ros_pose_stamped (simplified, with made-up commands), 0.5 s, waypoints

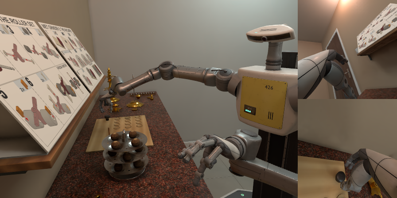R 617 -833 78, 0 0 -100, 60 -80 0, 50, tips 13 18 134, 25 84 135, 7 84 136, -11 44 71. L 722 212 237, 89 2 -46, -44 -23 -87, 104, tips 9 10 133, 25 -111 135, 7 -113 136, -11 -44 71. Base. Camera 1027 575 558, -46 -85 -27, -87 49 -5
right_pose: {position: {x: 0.6174, y: -0.8333, z: 0.0784}, orientation: {x: -0.949, y: -0.314, z: 0.001, w: 0.001}}
right_gripper: {position: 0.0498}
right_thumb: {thumb_x: 0.0131, thumb_y: 0.0177, thumb_z: 0.1344}
right_index: {index_x: 0.0255, index_y: 0.0837, index_z: 0.1354}
right_middle: {middle_x: 0.0065, middle_y: 0.0839, middle_z: 0.1357}
right_ring: {ring_x: -0.0106, ring_y: 0.0438, ring_z: 0.0714}
left_pose: {position: {x: 0.7221, y: 0.2125, z: 0.2373}, orientation: {x: -0.673, y: 0.525, z: -0.402, w: 0.331}}
left_gripper: {position: 0.1037}
left_thumb: {thumb_x: 0.0087, thumb_y: 0.0103, thumb_z: 0.1326}
left_index: {index_x: 0.0254, index_y: -0.1109, index_z: 0.1354}
left_middle: {middle_x: 0.0065, middle_y: -0.1132, middle_z: 0.1356}
left_ring: {ring_x: -0.0107, ring_y: -0.0437, ring_z: 0.0710}
base: {forward: 0.0000, left: 0.0000, turn_left: 0.000}

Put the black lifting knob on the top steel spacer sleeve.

right_pose: {position: {x: 0.6167, y: -0.8315, z: 0.0475}, orientation: {x: -0.949, y: -0.314, z: 0.001, w: 0.001}}
right_gripper: {position: 0.0361}
right_thumb: {thumb_x: 0.0145, thumb_y: 0.0252, thumb_z: 0.1345}
right_index: {index_x: 0.0255, index_y: 0.0767, index_z: 0.1354}
right_middle: {middle_x: 0.0065, middle_y: 0.0756, middle_z: 0.1357}
right_ring: {ring_x: -0.0106, ring_y: 0.0437, ring_z: 0.0715}
left_pose: {position: {x: 0.7221, y: 0.2126, z: 0.2373}, orientation: {x: -0.673, y: 0.525, z: -0.402, w: 0.331}}
left_thumb: {thumb_x: 0.0086, thumb_y: 0.0103, thumb_z: 0.1331}
left_index: {index_x: 0.0261, index_y: -0.1128, index_z: 0.1346}
left_middle: {middle_x: 0.0061, middle_y: -0.1127, middle_z: 0.1358}
left_ring: {ring_x: -0.0107, ring_y: -0.0436, ring_z: 0.0708}
